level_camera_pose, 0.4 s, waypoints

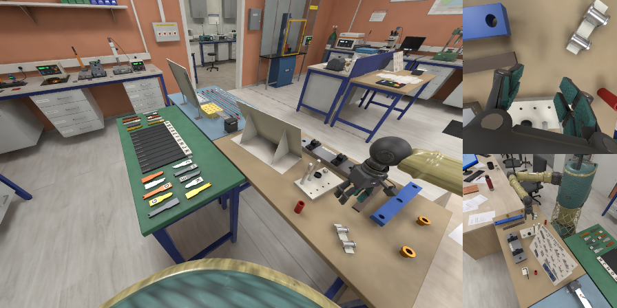R 462 520 348, 1 100 1, -99 1 -11, 64. Base. Camera 613, 0 65 76, 100 0 0
R616630337501600501401501489064 B500500500

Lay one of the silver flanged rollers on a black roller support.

R603636313500600500400500507064
